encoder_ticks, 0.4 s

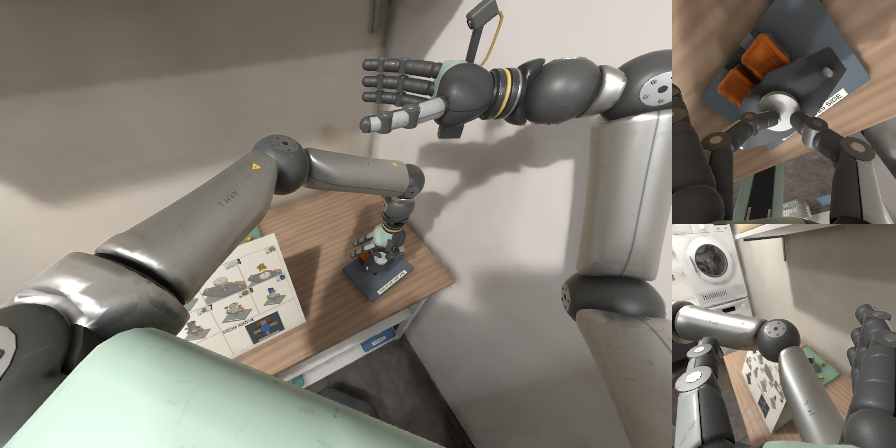R joints 62 14 -19 99 -78 22 160, 473 84 603, -23 97 -7, 97 23 -2, 126, tips 0 -75 145, 23 74 147, 0 74 147, -23 74 147. L joints 86 3 -111 64 -70 5 -110, 580 13 91, 0 1 -100, 12 -99 -1, 9, tips 0 15 142, 23 -95 136, 0 -12 142, -23 -97 134. Torso joints 837. Base. Camera 126 22 741, 62 21 -76, 32 -95 0
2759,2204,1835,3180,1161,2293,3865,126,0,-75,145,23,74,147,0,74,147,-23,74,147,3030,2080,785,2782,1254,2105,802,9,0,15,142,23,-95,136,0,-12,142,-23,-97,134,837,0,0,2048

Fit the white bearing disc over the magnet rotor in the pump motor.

2761,2202,1836,3182,1161,2292,3869,126,0,-75,145,23,74,147,0,74,147,-23,74,147,3039,2094,792,2806,1238,2101,826,0,0,6,140,23,-88,141,0,0,139,-23,-86,141,836,0,0,2048
